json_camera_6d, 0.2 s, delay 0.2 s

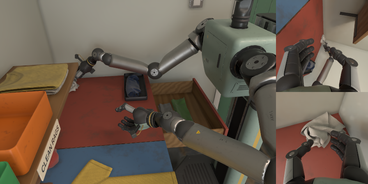R -405 -101 1333, -71 54 46, 13 -54 83, 47, tips 0 -33 145, 23 32 147, 0 32 147, -23 32 147. L -69 101 858, -79 -1 61, -33 -84 -44, 44, tips 0 32 145, 23 -30 147, 0 -30 147, -23 -30 147. Base. Camera 1511, -3 -84 -54
{"right": {"position": [-0.405, -0.101, 1.333], "rotation": [-0.693, -0.649, -0.314, 0.129, -0.540, 0.832], "gripper": 0.047, "thumb": [0.000, -0.033, 0.145], "index": [0.023, 0.032, 0.147], "middle": [0.000, 0.032, 0.147], "ring": [-0.023, 0.032, 0.147]}, "left": {"position": [-0.069, 0.101, 0.858], "rotation": [-0.513, 0.548, -0.661, -0.329, -0.836, -0.439], "gripper": 0.044, "thumb": [0.000, 0.032, 0.145], "index": [0.023, -0.030, 0.147], "middle": [0.000, -0.030, 0.147], "ring": [-0.023, -0.030, 0.147]}, "base": [0.000, 0.000, 0.000]}

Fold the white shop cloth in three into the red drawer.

{"right": {"position": [-0.414, -0.097, 1.339], "rotation": [-0.697, -0.643, -0.318, 0.128, -0.548, 0.827], "gripper": 0.048, "thumb": [0.000, -0.033, 0.145], "index": [0.023, 0.032, 0.147], "middle": [0.000, 0.031, 0.146], "ring": [-0.023, 0.032, 0.147]}, "left": {"position": [-0.069, 0.101, 0.858], "rotation": [-0.513, 0.548, -0.661, -0.329, -0.836, -0.438], "gripper": 0.045, "thumb": [0.000, 0.032, 0.145], "index": [0.023, -0.030, 0.147], "middle": [0.000, -0.030, 0.147], "ring": [-0.023, -0.030, 0.147]}, "base": [0.000, 0.000, 0.000]}
